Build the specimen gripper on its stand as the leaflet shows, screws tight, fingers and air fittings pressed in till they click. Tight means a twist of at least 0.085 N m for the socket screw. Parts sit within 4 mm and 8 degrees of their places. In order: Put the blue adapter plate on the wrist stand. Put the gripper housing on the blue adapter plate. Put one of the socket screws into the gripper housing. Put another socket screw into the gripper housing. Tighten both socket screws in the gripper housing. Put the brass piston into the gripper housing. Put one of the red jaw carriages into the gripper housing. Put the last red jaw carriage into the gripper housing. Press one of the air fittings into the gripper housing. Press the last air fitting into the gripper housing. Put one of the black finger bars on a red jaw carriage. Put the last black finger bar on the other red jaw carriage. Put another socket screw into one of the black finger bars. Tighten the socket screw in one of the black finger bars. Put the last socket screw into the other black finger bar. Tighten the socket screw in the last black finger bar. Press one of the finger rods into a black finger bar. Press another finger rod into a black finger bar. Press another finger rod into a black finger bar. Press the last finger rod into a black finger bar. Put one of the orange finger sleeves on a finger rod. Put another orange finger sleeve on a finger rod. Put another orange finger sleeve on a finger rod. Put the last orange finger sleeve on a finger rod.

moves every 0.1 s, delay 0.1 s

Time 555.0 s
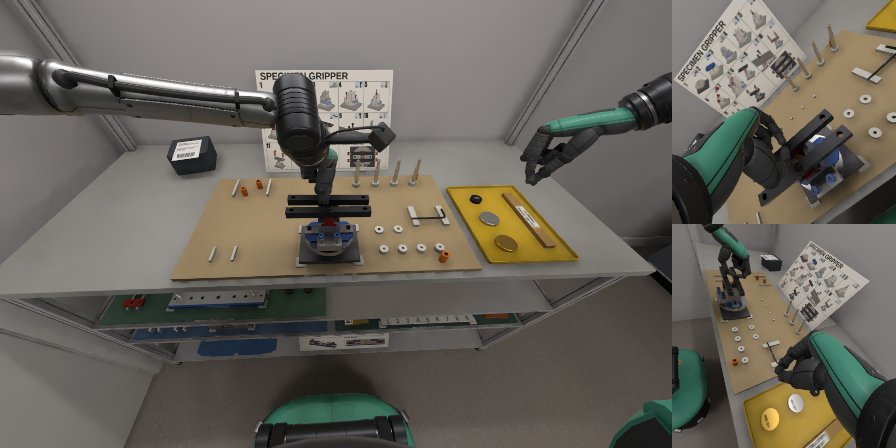C548 R593562337476594476426499568000t510544625i521549624m506544571r490541564l478539557e625526252 L495577337499600493487493401000t518463606i519444608m506455562r490457556l478458551e414510285 E497540

hold
L502501500500506500500
L504501500500511500500
L503501499500508500500
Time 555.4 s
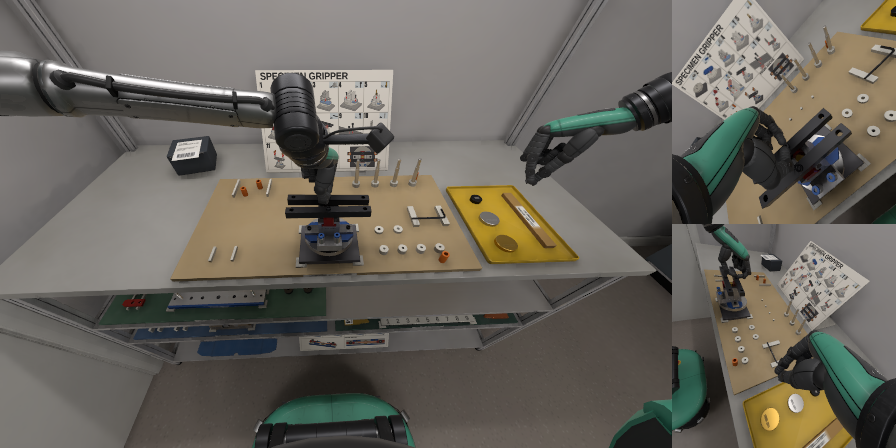C548 R593562337476594476426499568000t510544625i521549624m506544571r490541564l478539557e625526252 L495577338499600493482493402000t518463606i519444608m506455562r490457556l478458551e414511285 E497540

L503501499
hold
L503501499500501500500
hold
hold
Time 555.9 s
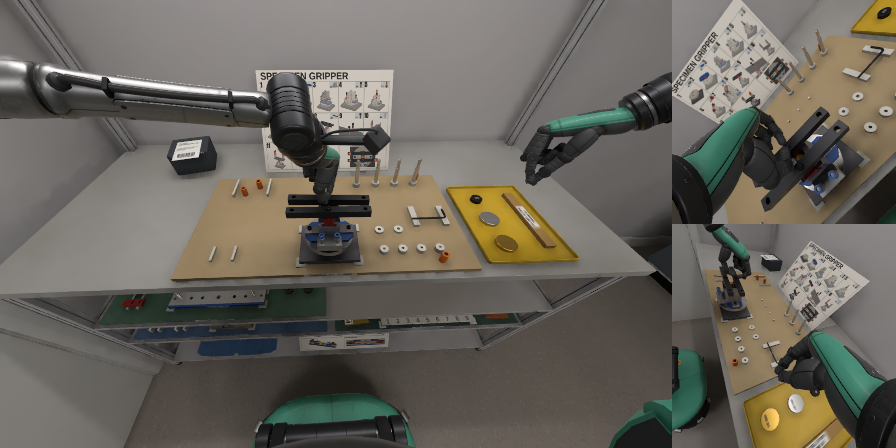C548 R593562337476594476426499568000t510544625i521549624m506544571r490541564l478539557e625526252 L496577338498600494477493403000t518463606i519444608m506455562r490457556l478458551e413511285 E497540

hold
L504501499499506500500
L505501500499511500500t502478486i506523480
L505501499500509500500
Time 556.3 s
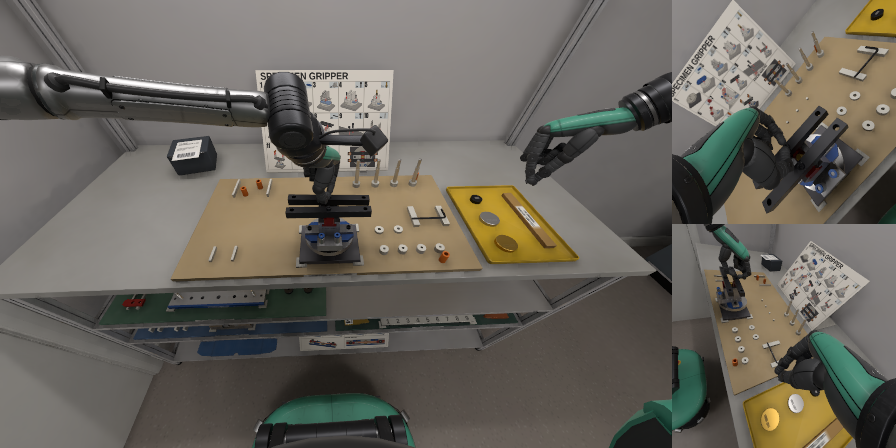C548 R593562337476594476426499568000t510544625i521549624m506544571r490541564l478539557e625526252 L496577338498600493472493404000t518463606i519444608m506455562r490457556l478458551e412512285 E497540

L505501499
hold
hold
L504502499
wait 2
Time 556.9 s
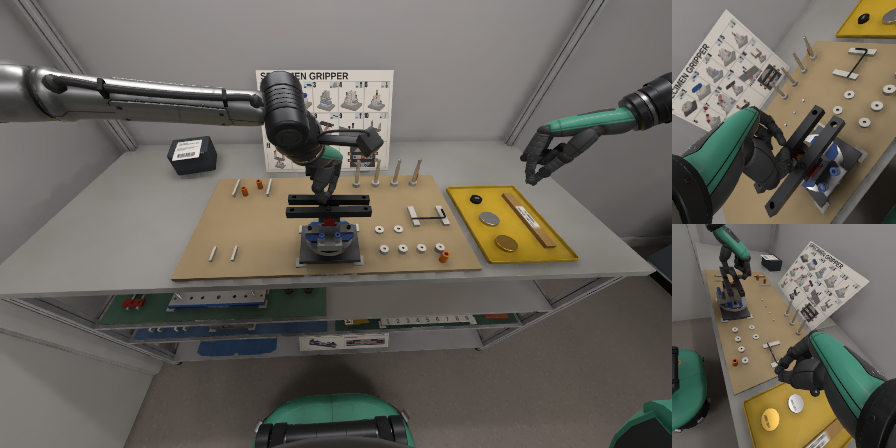C548 R593562337476594476426499568000t510544625i521549624m506544571r490541564l478539557e625526252 L496576338498600494467493406000t518463606i519445608m506455562r490457556l478458551e411513285 E497540

L504502499500501500500
L504502499500506500500
L505502499499510500500
L504502499499508501500
L504502499
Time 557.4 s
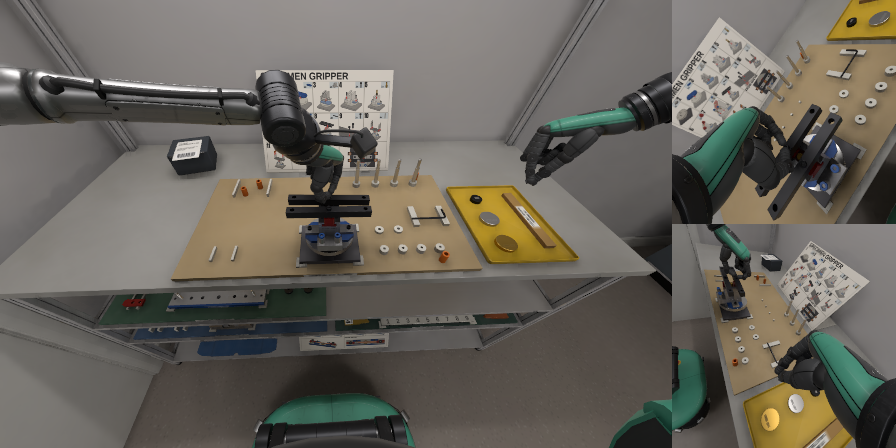C548 R593562337476594476426499568000t510544625i521549624m506544571r490541564l478539557e625526252 L496576338497600494459493409000t518464607i519445608m506455562r490457556l478458551e411513284 E497540

L504502499500501500500
hold
hold
hold
L504502499500506500500
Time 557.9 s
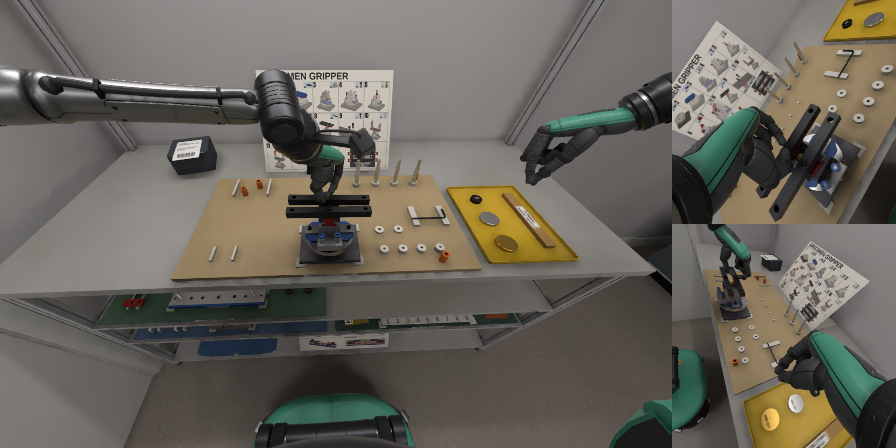C548 R593562337476594476426499568000t510544625i521549624m506544571r490541564l478539557e625526252 L496576338497600494457493410000t518464607i519445608m506455562r490457556l478458551e410514284 E497540

L504502499500511500500e499502500
L504502499500508500500
hold
hold
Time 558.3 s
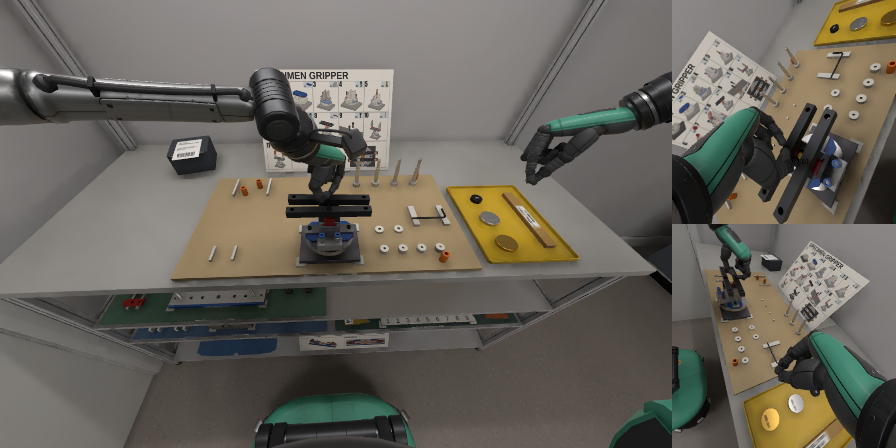C548 R593562337476594476426499568000t510544625i521549624m506544571r490541564l478539557e625526252 L496576338497600494449493414000t518464607i519445608m506455562r490457556l478458551e409514284 E497540

hold
Ri501500500 L504502499500507500500
L504502499500512501500
L504502499499509500500
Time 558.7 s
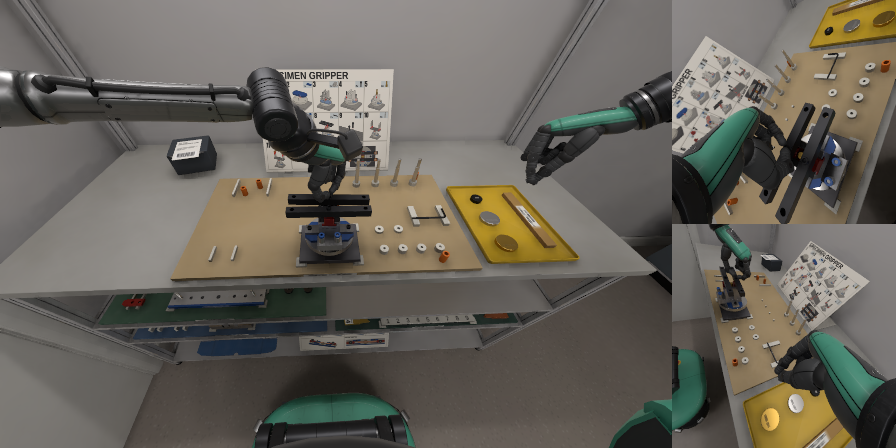C548 R593562337476594476426499568000t510544625i521549624m506544571r490541564l478539557e625526252 L496576338496600495443494418000t518464607i519445608m506455562r490457556l478458551e409514284 E497540

hold
L504502499500501500500
Ri499500500
hold
hold
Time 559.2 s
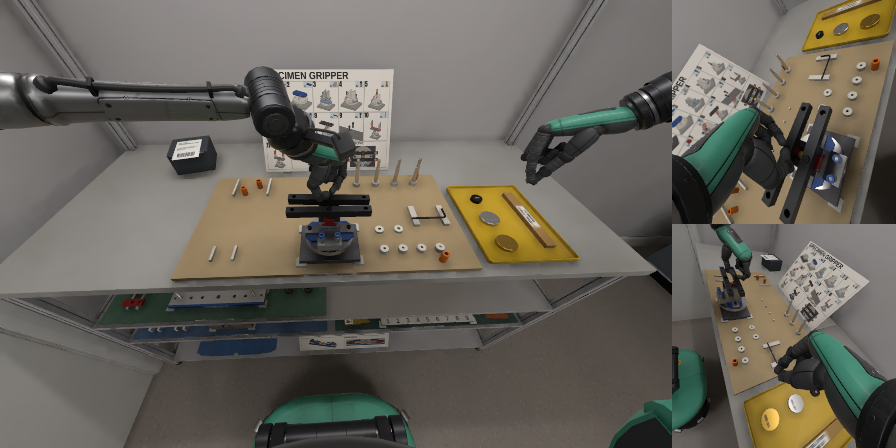C548 R593562337476594476426499568000t510545625i521549624m506544571r490541564l478539557e625526252 L496576338496600495439493421000t518464607i519445608m506455562r490457556l478458551e408515284 E497540

hold
L501502499
L499502498t501482489i504517487
L498502498t500494497i501507496
L499502497t500501500i500499500
Lt500502500
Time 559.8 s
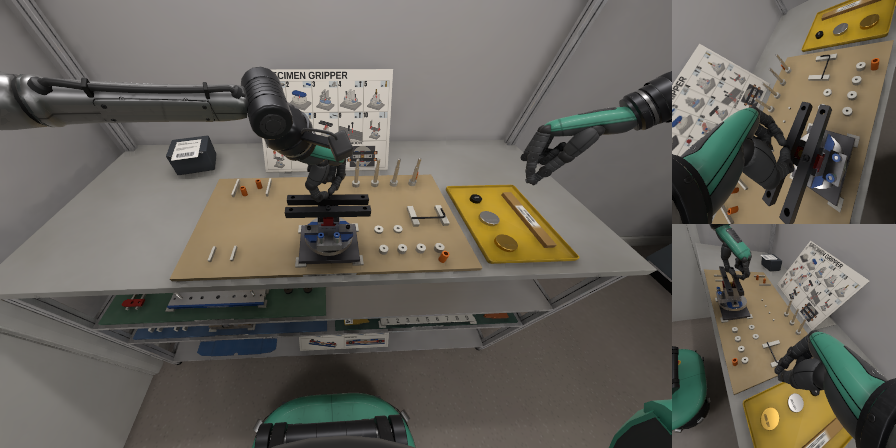C548 R593562337476594476426499568000t510544625i521549624m506544571r490541564l478539557e625525251 L495576338496600495439493421000t518464607i519445608m506455562r490457556l478458551e407515283 E497540

Lt500503500i500498500
Lt500503500i500497500
Li499496500
Li499497501
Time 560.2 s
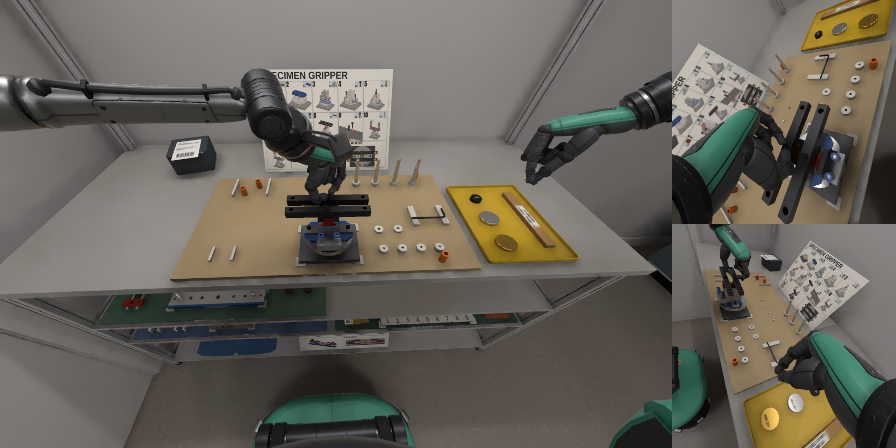C548 R593562337476594476426499568000t510544625i521549624m506544571r490541564l478539557e625525251 L496576337496600495439493421003t518467607i519443607m506455562r490457556l478458551e407516283 E497540

L499500500
Li499499501
hold
hold
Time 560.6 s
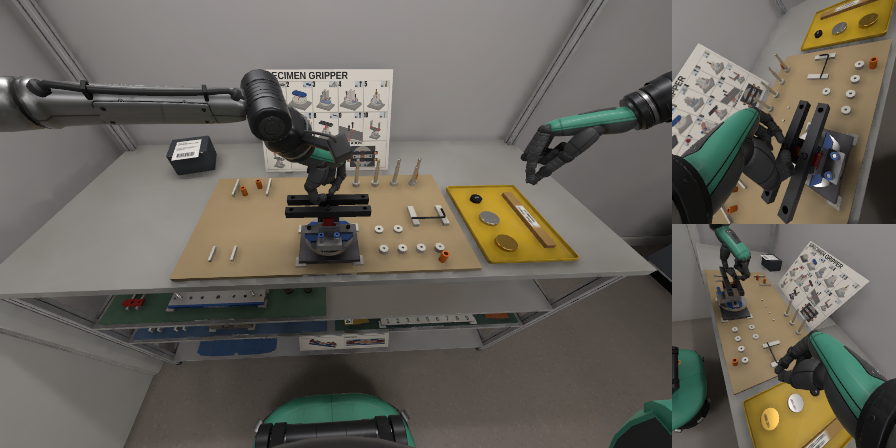C548 R593562337476594476426498568000t510544625i521549624m506544571r490541564l478539557e625526251 L495577337496600495439493421005t518467606i518441608m506455562r490457556l478458551e407516283 E497540

L499501500
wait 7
Li500499501
hold
hold
hold
hold
Li499500501
L499500500500491500500
L499500500500474500500e508489502
L499501500500463500500
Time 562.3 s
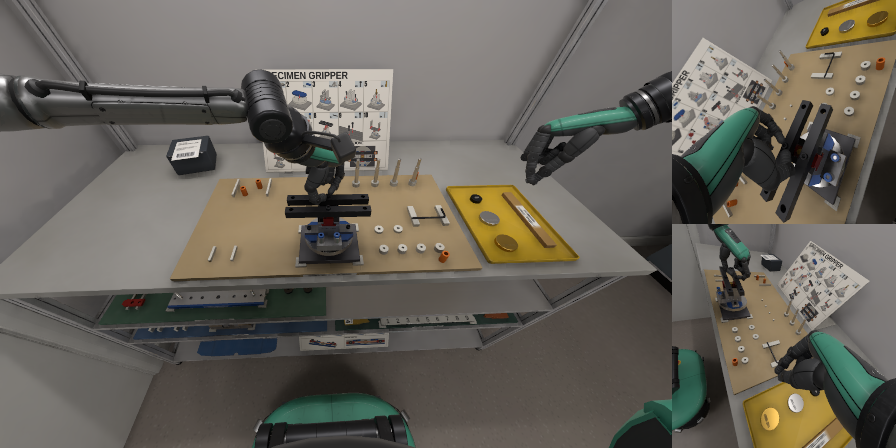C548 R593562337476594476426499568000t510544625i521549624m506544571r490541564l478539557e625525251 L495577337497600494448493415005t518467606i518441608m506455562r490457556l478458551e407515283 E497540

L500500499501459500500e523486508
L500500499501459500500
L500500499500459500500
L500501499500459500500i500499500e531493510
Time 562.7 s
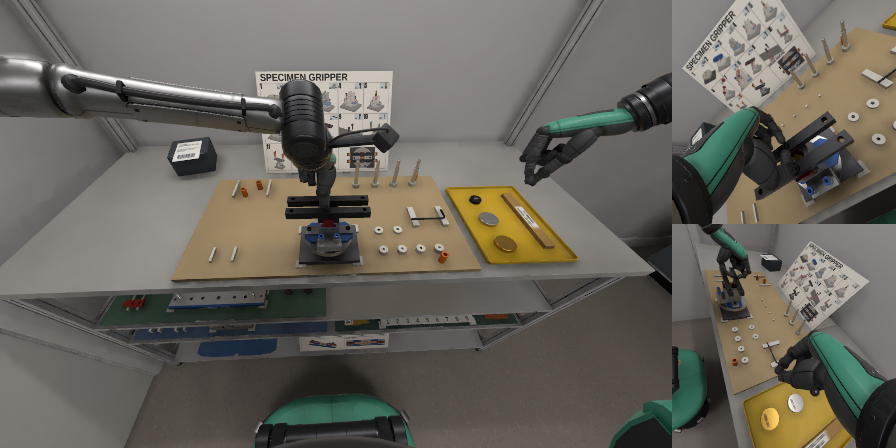C548 R593562337476594476426498568000t510544625i521549624m506544571r490541564l478539557e625526252 L495577337501600494505494400005t518467606i518441608m506455562r490457556l478458551e415511286 E497540

L500500499500459501500
L501500499500468501500
L501499499500484500500
hold
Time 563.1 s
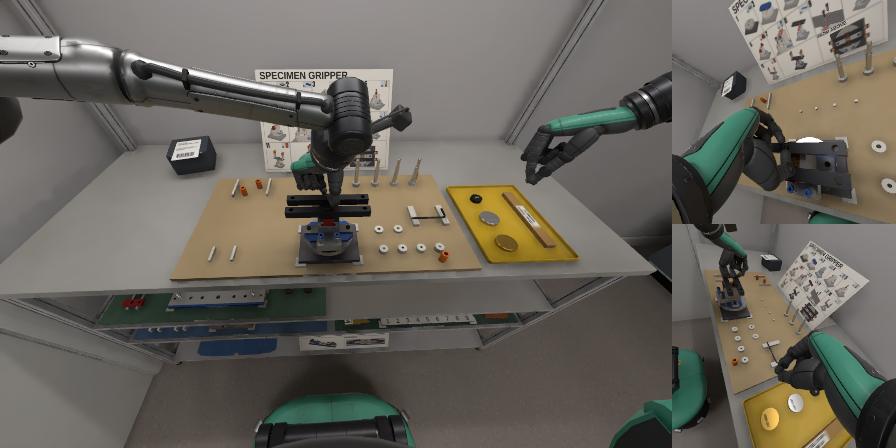C548 R593562337476594476426499568000t510544625i521549624m506544571r490541564l478539557e625526251 L495577336504600495553494416005t518467606i518440608m506455562r490457556l478458551e427508290 E497540

Li500499499m500500501r500500501l500500501
L500500499m500501505r500503503l500502504
Li500499500m500502507r500502506l500501503
Lm500502508r500500504l501502505
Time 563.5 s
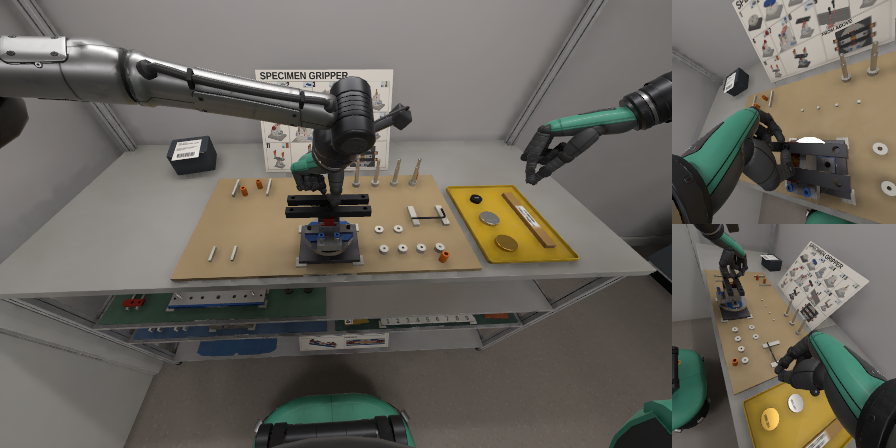C548 R593562337476594476426499568000t510544625i521549624m506544571r490541564l478539557e625526251 L495577336504600495554494416005t518467606i518439607m506456565r490459558l478459553e428509290 E497540

Lm500500506r500500503l500500503
Lm500500502r500500502l500500503
Lm500500502r500500502l500500502
Lt500499500m500500502r500500502
Lr500500502l501500501
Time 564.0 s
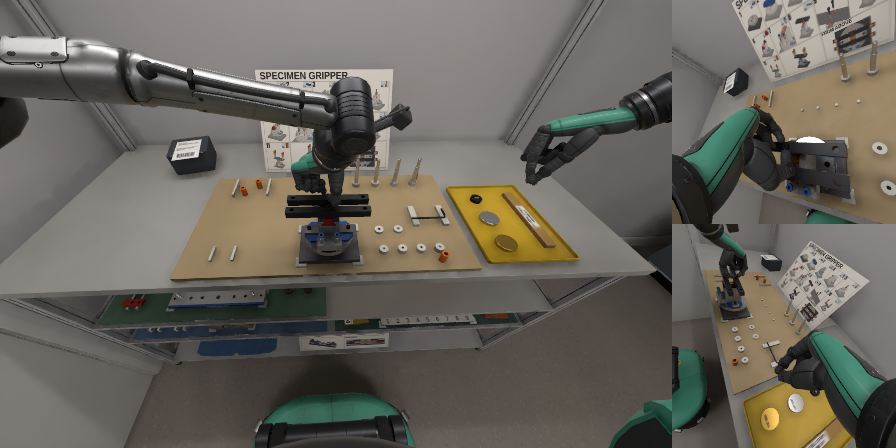C548 R593562337476594476426499568000t510544625i521549624m506544571r490541564l478539557e625526251 L495577336504600495554493416005t518467607i518439608m506457573r490459564l478460558e428509290 E497540

Lr500500502l501500501
hold
Lr500501501l500501501
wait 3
Ll501500500
hold
Lt500498500i500503500
L500500501499501500500t500496500i501505500
Li501505500
Lt500501500i501505500
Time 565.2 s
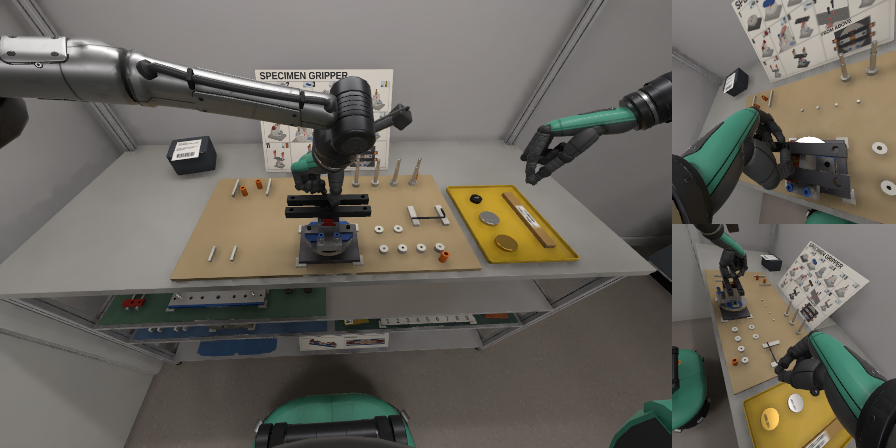C548 R593562337476594476426499568000t510544625i521549624m506544571r490541564l478539557e625526251 L495577336504600494554493416001t518465607i518441608m506457574r490460566l479461560e428509290 E497540

Lt500503500i500505500
Rt502501500 Lt500497497i500504497
Lt501486492i502511492m500500498r500499498l500500498
Lt503478486i504517486m500500497r500500497
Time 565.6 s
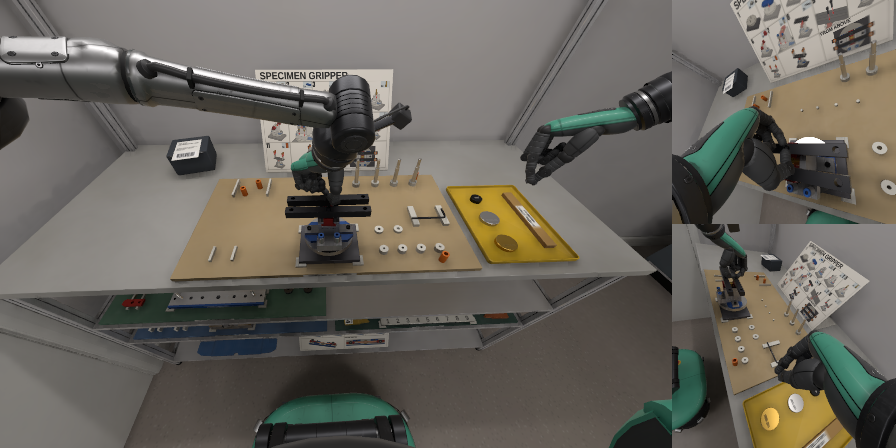C548 R593562337476594476426499568000t510544625i521549624m506544571r490541564l478539557e625526251 L495577337504600494554493416000t518466606i519446608m506457574r490460566l479461560e428509290 E497540

Lt504477484i505520484m500500497r500500497l501500497
Ri500499499 Lt504475484i505522484m500500497r500500497
Li505522483m500500497r500500497l501499497
Lm500500497r500500497
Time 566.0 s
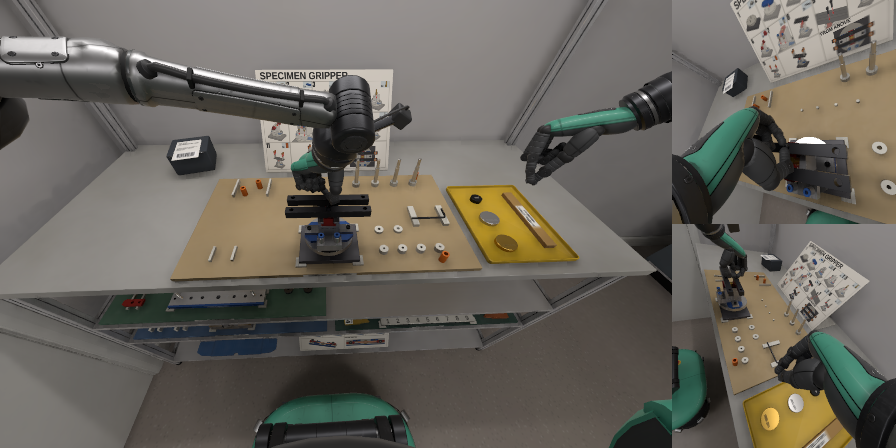C548 R593562337476594476426499568000t510544625i521549624m506544571r490541564l478539557e625526252 L495577337504600494554493416000t517464606i519445608m506457570r490460562l479461557e428509290 E497540

Rt502502499i500498499r500500499 Lm500500497r500500497l500500498
Rm500500499r500500498l500500499 Li506522481m500500497r500499497l500500498
Rm500500498l500501498
Rr500500498 Lm500500497r500499498l500499498
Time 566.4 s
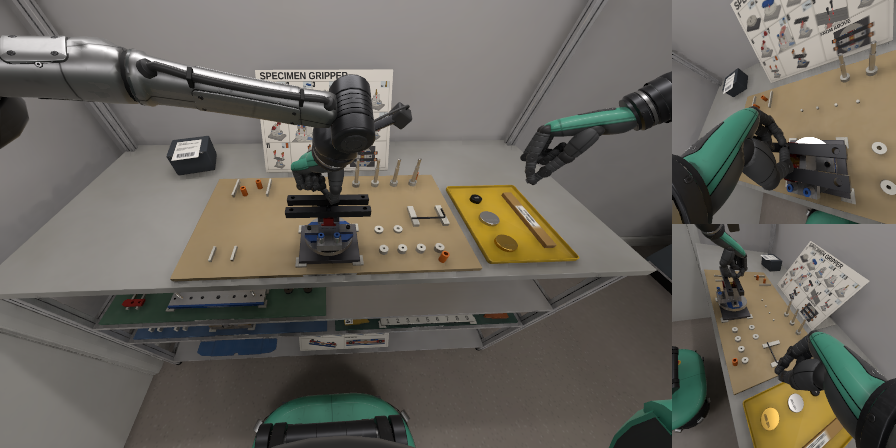C548 R593562337476594476426499568000t510545624i521549623m506544571r490541563l478539557e625526252 L495577337504600494554493416000t517463606i519445609m506457566r490460559l479460554e428509290 E497540

Rt502502500
Rm500500499
Rl501500500 Lm500498499r499499499l500499499
hold
L500501500
hold
